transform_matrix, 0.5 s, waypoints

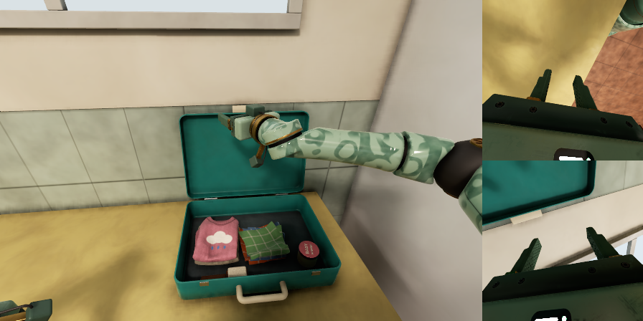R 694 -204 1223, 99 16 -4, -16 99 -1, 82. L 366 263 957, 0 0 -100, -99 14 -1, 40. Base. Head -19 30. Camera 148 -29 1410, 82 -28 -50, -32 -95 0
right matrix: -0.043 -0.165 0.985 0.694 -0.015 0.986 0.164 -0.204 -0.999 -0.008 -0.045 1.223; gripper: 0.082
left matrix: -0.141 -0.990 0.005 0.366 -0.990 0.141 -0.004 0.263 0.003 -0.005 -1.000 0.957; gripper: 0.040
base: 0.000 0.000 0.000
head: -0.330 0.525

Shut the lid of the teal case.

right matrix: -0.146 -0.029 0.989 0.694 -0.010 1.000 0.028 -0.230 -0.989 -0.005 -0.146 1.208
left matrix: -0.141 -0.990 0.005 0.366 -0.990 0.141 -0.004 0.262 0.003 -0.006 -1.000 0.957
base: 0.000 0.000 0.001
head: -0.328 0.528
